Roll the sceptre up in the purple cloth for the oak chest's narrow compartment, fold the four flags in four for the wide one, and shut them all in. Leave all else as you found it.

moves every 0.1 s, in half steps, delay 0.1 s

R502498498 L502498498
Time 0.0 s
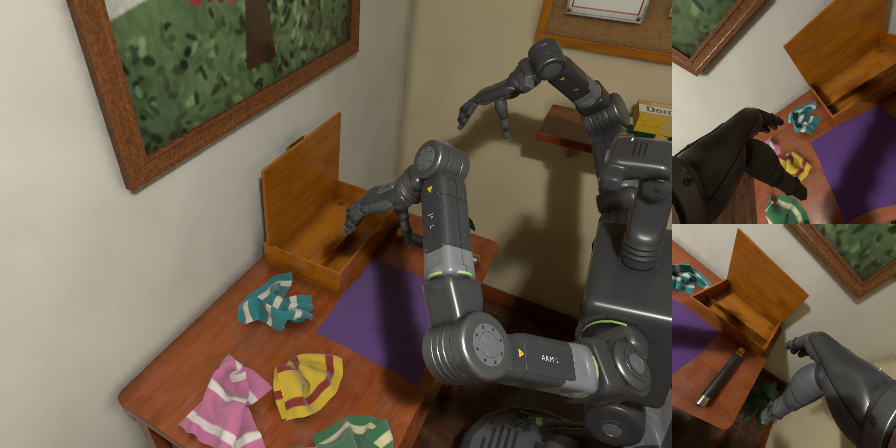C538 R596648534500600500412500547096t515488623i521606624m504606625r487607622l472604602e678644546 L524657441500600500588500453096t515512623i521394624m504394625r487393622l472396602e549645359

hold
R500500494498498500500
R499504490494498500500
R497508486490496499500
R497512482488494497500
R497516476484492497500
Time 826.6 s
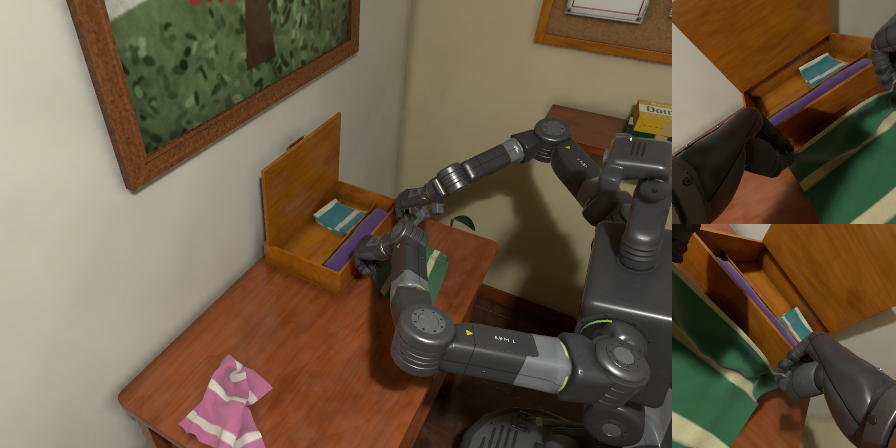C538 R553726535497599513405493531000t515538624i521551626m504548625r488547622l472549610e649665551 L527722487506598520580507441000t515465624i521453624m504455625r487453621l472451609e539671384

R523492481496500508500 L529488480504502506500
R525492482496498508500 L531490478504502506500
R527494484498498508500 L533494478504502506500
R527496484498500508500 L531496480504502508500e499494482
R527500484498500508500e524504505 L531500480504502508500e501494488
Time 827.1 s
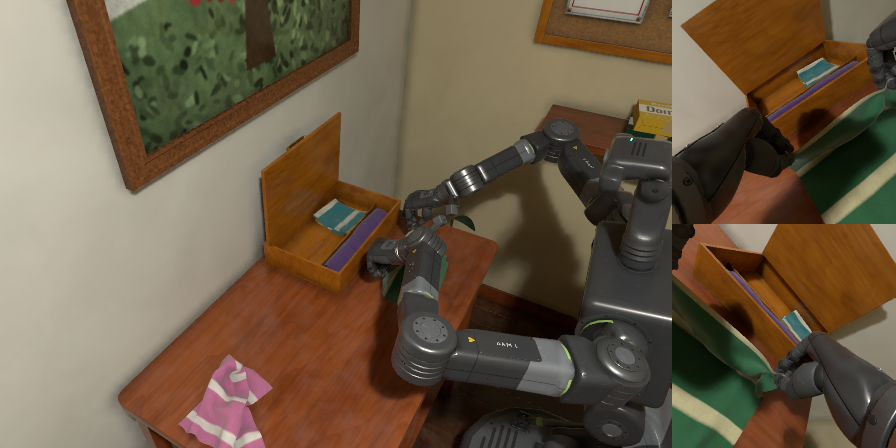C538 R559725531490599511406487531000t515538624i521550626m504548625r488547622l472549610e656666553 L534721483501597523579513440000t515465624i521453624m504455625r487453621l472451609e539670379

R527502484500500508500 L533504480504502508500
R525504484500498508500 L533506478504500508500
R525510484498498508500 L531512480504500508500
R525510484498500508500 L531514482505500508500
R525512486500500508500 L529516482505500508500
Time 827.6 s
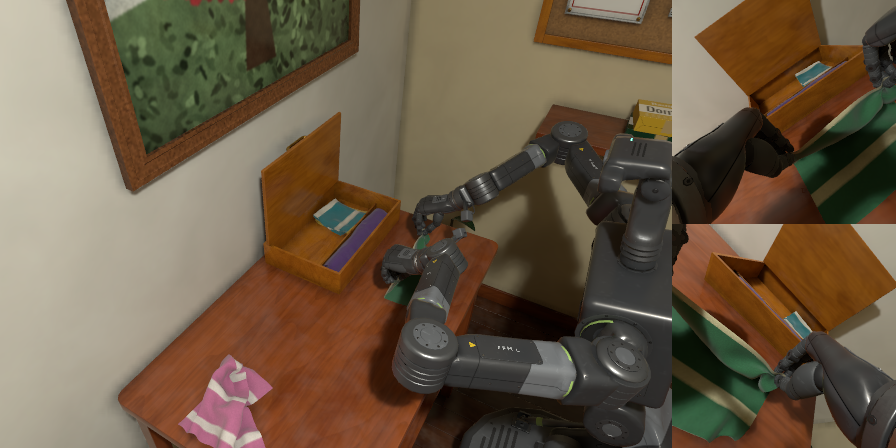C538 R565727527482598509407481530000t515538624i521550626m504548625r488547622l472549610e663669554 L542723478493596526577522440000t515465624i521453624m504455625r487453621l472451609e539671376

R525514486501500510500 L529518482505500510500
R523516485501498512500 L527522484505500510500
R521516487501500512500 L525524484505500510500e498518502
R521520487501500512500 L525526484505500510500e498518504
R519520489501500510500 L523526485505498510500
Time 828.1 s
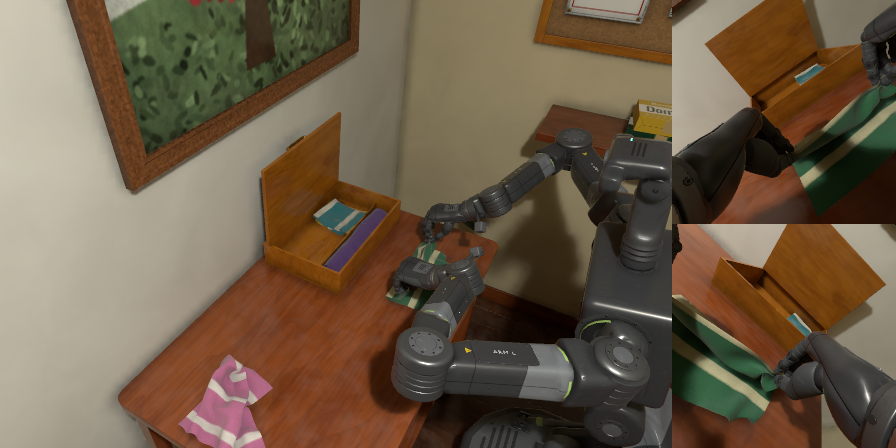C538 R570731524473596509409471530000t515538624i521550626m504548625r488547622l472549610e670674556 L549728474484594531574532441000t515465624i521453624m504455625r487453621l472451609e538676375

R517522489501498510500 L523528487505498508500
R517522489501498510500 L521528487506500506500
R515522489501500510500 L519528489506502506500
R513520491502500508500 L517528489506500506500
R511516491502500506500 L515522491506500506500
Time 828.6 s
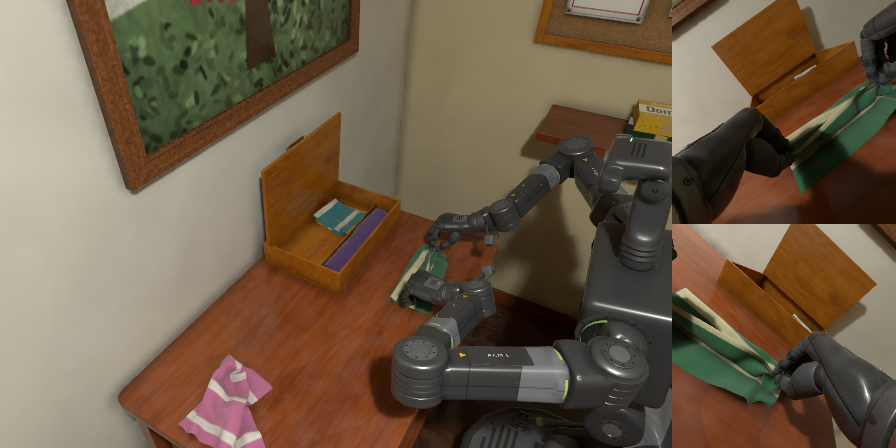C538 R574737521464593510412462529000t515538624i521550626m504548625r488547622l472549610e674681556 L554736472478591536572540443000t515465624i521453624m504455625r487453621l472451609e538683377

R508510493502500506500 L510516493504500504500
R504504496
Re498494500 L502500496
hold
hold
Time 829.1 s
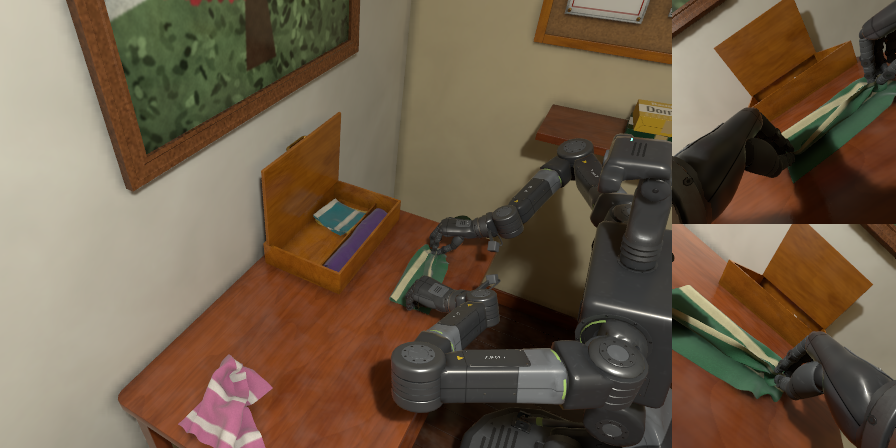C538 R575739521461591511413459529000t515538624i521550626m504548625r488547622l472549610e675683556 L556739471475589538571543444000t515465624i521453624m504455625r487453621l472451609e538688377

L500500498
hold
L500500498
L498500498
hold
L500498498
hold
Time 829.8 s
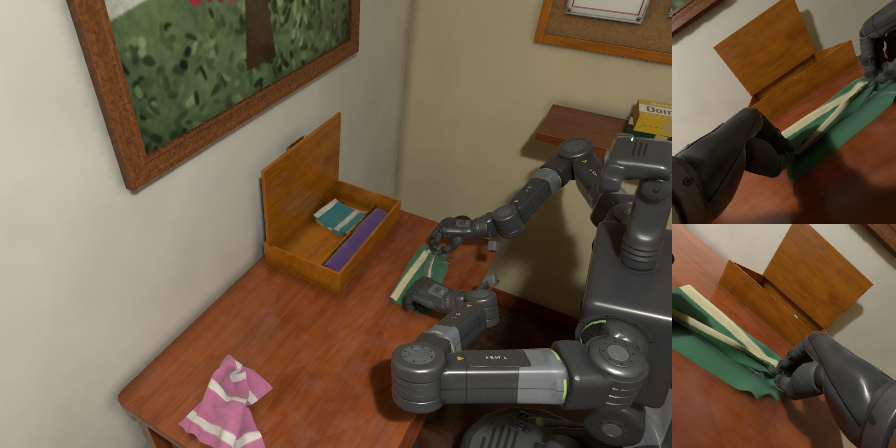C538 R575739521461591511413460529000t515538624i521550626m504548625r488547622l472549610e675682556 L555739471475589538571543444000t515465624i521453624m504455625r487453621l472451609e538688377

hold
R498494500500500498500 L496492500
R494488502500500496500 L492484504498500498500e498480502
R490478505500500494500 L484474507496500496500e498468500
R484472507499500490500 L477464511494500494500e498460494
R477466511499500488500 L471458514493500492500
R475468511499502488500 L469460516493500490500
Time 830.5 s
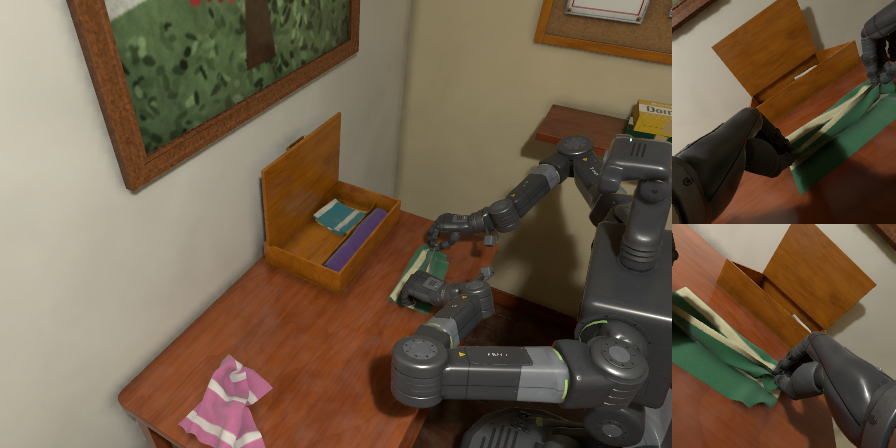C538 R573736522465593510411464529000t515538624i521550626m504548625r488547622l472549610e673680556 L552735473478591535572539443000t515465624i521453624m504455625r487453621l472451609e538682377

R475472513499502486500 L465464516493500488500
R473472514497500486500 L463464518493500488500
R469474514497500486500 L461466518493500488500
R469476514497500486500 L461470520493500488500e504470506
R467478516499500486500 L459476520493500488500e504472508
